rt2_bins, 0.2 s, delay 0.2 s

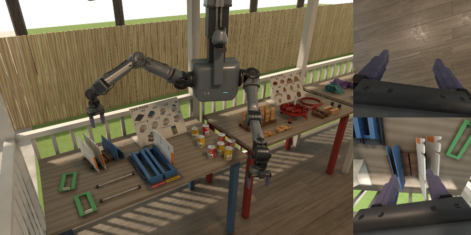R 292 -794 1116, 0 0 -100, 65 -76 0, 58. L 675 124 876, 0 0 -100, 0 100 0, 94. Base. Camera 1783 -346 1872, -90 3 -44, 5 100 -4

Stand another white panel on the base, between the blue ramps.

0 128 128 128 128 127 128 97 128 128 128 128 128 128 0 132 118 124
